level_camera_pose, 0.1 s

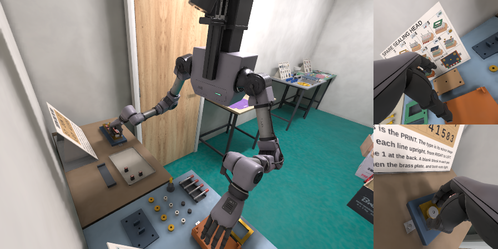R -431 730 1027, -1 100 0, -96 -1 27, 35, tips 15 21 124, 23 72 125, 5 69 122, -11 40 65, -27 38 59. L 148 596 344, 0 100 0, 69 0 73, 96, tips 15 12 123, 26 -105 124, 5 -106 125, -16 -106 122, -40 -102 103. Base. Camera 795, 4 51 86, 100 -8 0
R392683507499600500404499527035t500500500i500500500m500500500r500500500l500500500 L537649336500600500569500573096t500500500i500500500m500500500r500500500l500500500 B500500500

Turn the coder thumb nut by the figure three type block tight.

R392683507500600500404500527043m500517505r500500501l500500501
